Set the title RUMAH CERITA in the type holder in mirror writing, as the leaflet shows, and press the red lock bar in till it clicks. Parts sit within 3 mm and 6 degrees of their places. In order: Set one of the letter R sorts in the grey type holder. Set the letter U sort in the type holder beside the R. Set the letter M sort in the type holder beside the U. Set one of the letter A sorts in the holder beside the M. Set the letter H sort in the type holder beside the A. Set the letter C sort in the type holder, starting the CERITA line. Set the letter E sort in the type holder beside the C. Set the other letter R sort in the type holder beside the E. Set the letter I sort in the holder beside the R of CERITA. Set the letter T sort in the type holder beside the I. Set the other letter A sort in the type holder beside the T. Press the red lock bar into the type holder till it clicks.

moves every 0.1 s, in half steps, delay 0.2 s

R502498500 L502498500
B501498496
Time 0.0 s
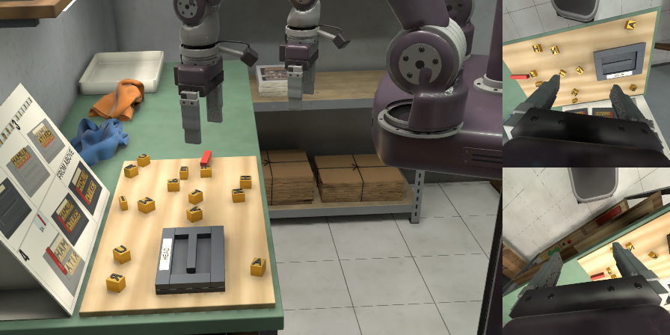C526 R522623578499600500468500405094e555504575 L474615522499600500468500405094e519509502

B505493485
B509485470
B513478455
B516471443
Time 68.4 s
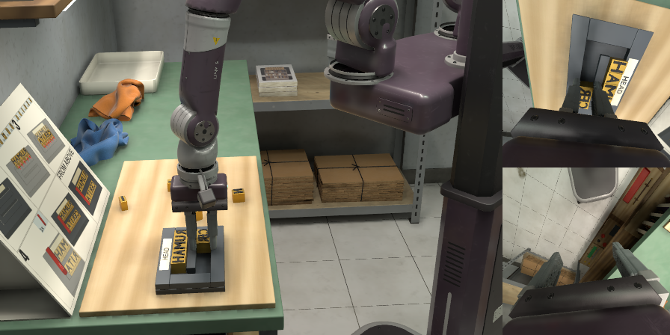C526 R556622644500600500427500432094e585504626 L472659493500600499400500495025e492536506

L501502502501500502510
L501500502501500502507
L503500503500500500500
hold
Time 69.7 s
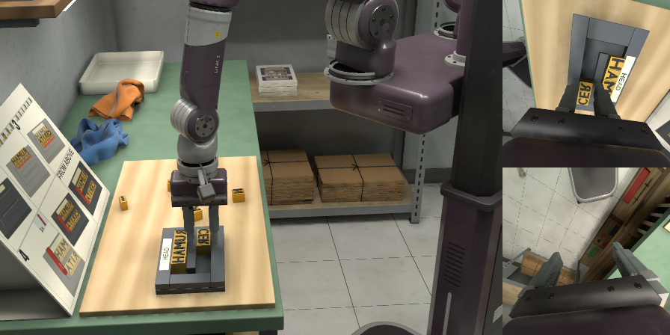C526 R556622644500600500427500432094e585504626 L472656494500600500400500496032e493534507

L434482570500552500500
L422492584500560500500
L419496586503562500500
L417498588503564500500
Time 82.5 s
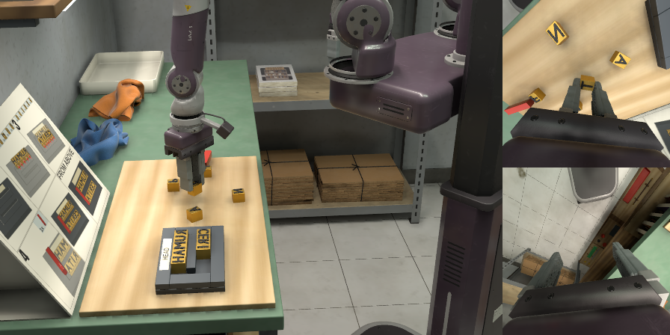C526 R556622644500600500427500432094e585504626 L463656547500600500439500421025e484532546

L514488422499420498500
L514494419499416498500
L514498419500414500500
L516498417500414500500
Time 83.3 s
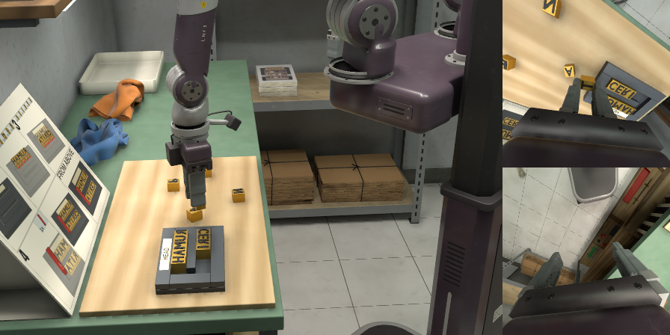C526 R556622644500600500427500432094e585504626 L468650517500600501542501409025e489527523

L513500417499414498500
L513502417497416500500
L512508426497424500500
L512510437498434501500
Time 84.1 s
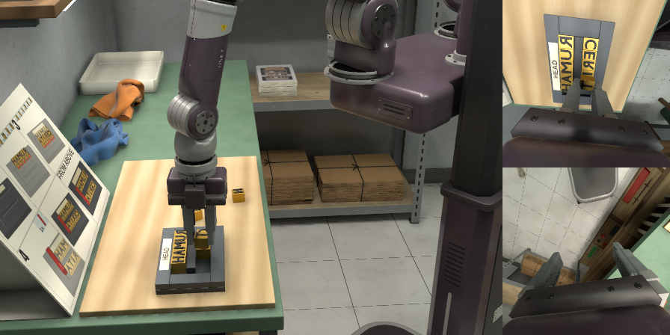C526 R556622644500600500427500432094e585504626 L473653486500600501600500499025e496532503

hold
hold
hold
hold
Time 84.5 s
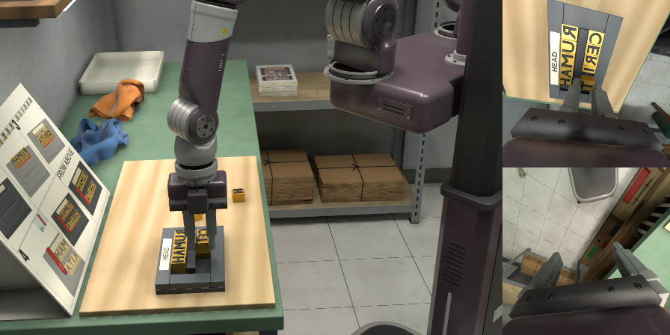C526 R556622644500600500427500432094e585504626 L473653484500600500600500505025e496532502

hold
L501498504
hold
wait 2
L503500500
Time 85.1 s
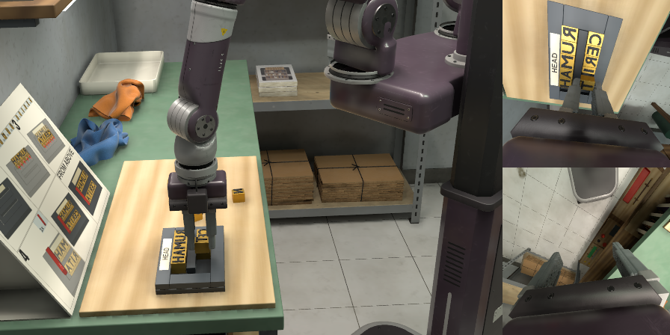C526 R556622644500600500427500432094e585504626 L473653485500600500600500505025e496532502

L503504500
L503508500
L503508500
L502508499
L500508500
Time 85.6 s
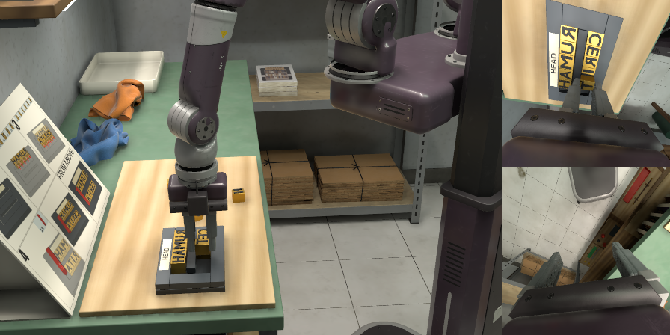C526 R556622644500600500427500432094e585504626 L473655485500600500600500505025e495533502

L501510502
L501510502
L501508502
L501506504
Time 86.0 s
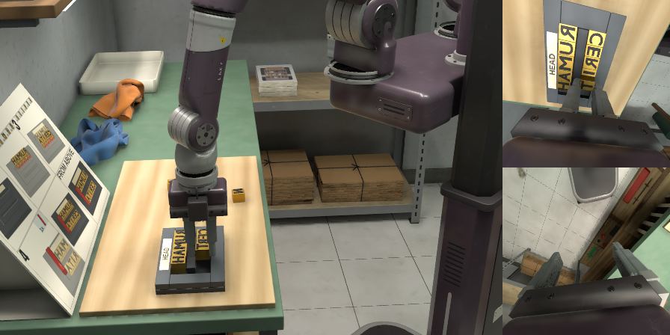C526 R556622644500600500427500432094e585504626 L473657484500600500600500505025e494536501

L502506506
L502504506
L503502503
L503502503
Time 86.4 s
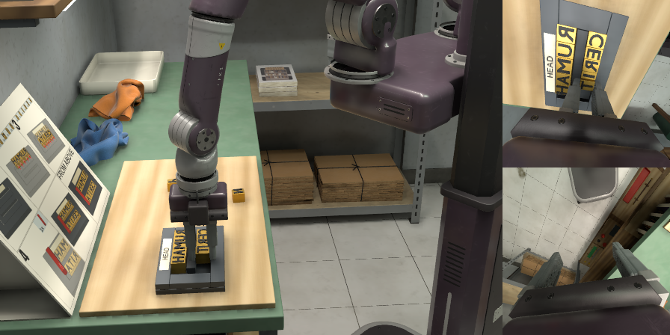C526 R556622644500600500427500432094e585504626 L473659485500600500600500505025e494537501

L503502503500502500510
L501500502500502500507
hold
hold
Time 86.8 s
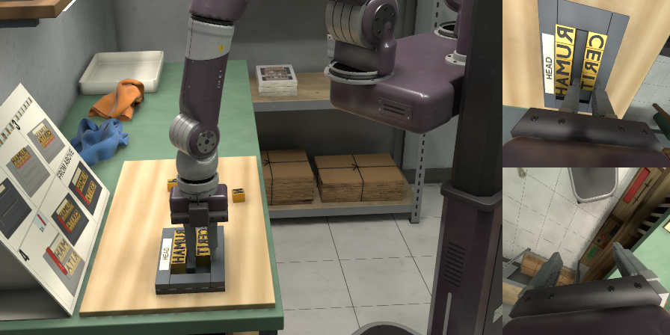C526 R556622644500600500427500432094e585504626 L473660485500600500600500505035e493538501

hold
hold
L501482502
L501466504500498500500
L500462518500494500500
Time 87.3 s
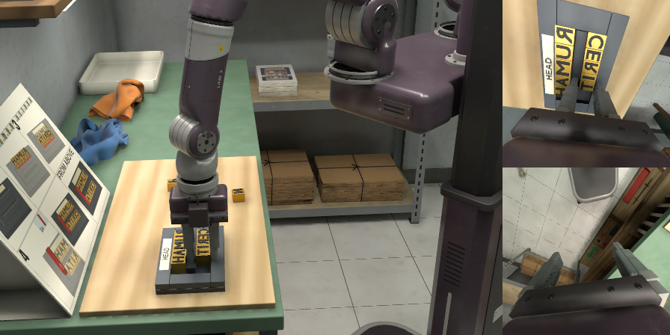C526 R556622644500600500427500432094e585504626 L473660485500600500600500504032e493538501

L496468535500486500510
L491476569500474500500
L486484600500462500500
L485494617500456500500
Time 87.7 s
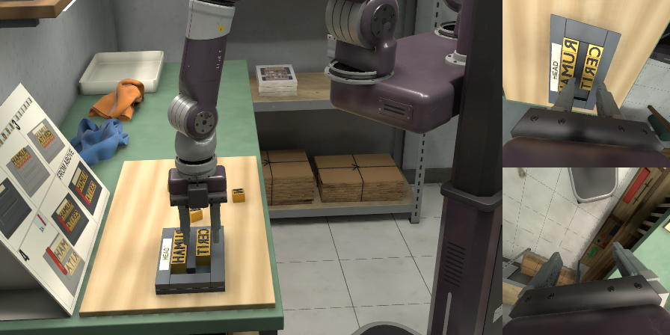C526 R556622644500600501427500432094e585504626 L472653491500600500599500512042e494532505

L484504619500456500500
L486512612500458500500
L489516597500464500500
L492516568503474500500
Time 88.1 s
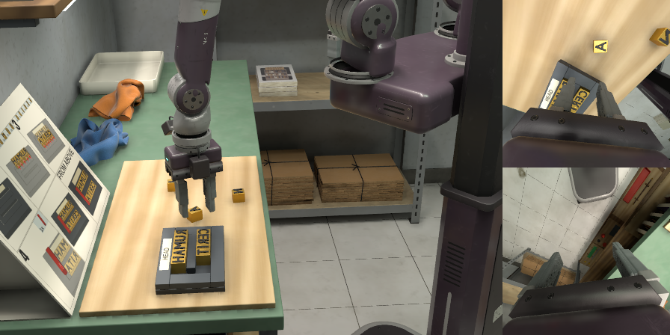C526 R556622644500600501427500432094e585504626 L468653515500600499591501542042e489529520

L497512542503484500500
L499504520
hold
hold
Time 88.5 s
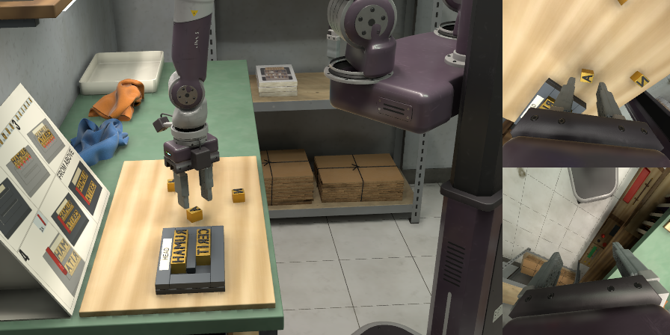C526 R556622644500600500427500432094e585504626 L466656528500600499582500557042e485531531

hold
hold
L503512500
L502524499
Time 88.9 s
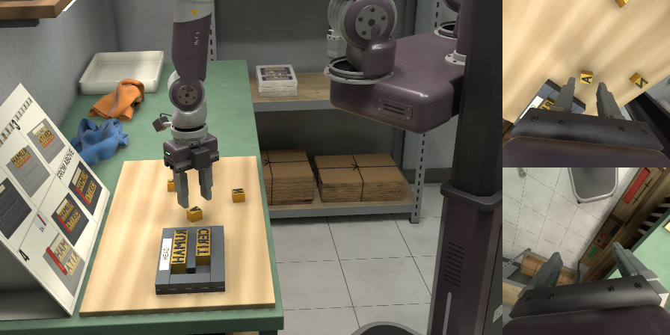C526 R556622644500600500427500432094e585504626 L466656528500600500582500557042e485531532

L502528499
L502524499498500501490
L503516500
L503508500
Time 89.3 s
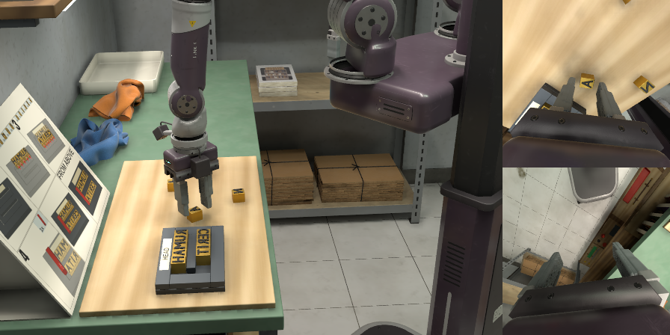C526 R556622644500600500427500432094e585504626 L466661528501600500582500557042e483535531

hold
hold
L503498500501500502480
hold
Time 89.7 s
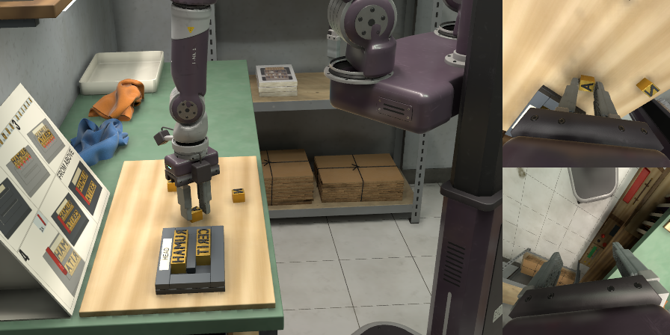C526 R556622644500600500427500432094e585504626 L466663528500600499582500557032e482538531

hold
hold
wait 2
L503478500
L502458499
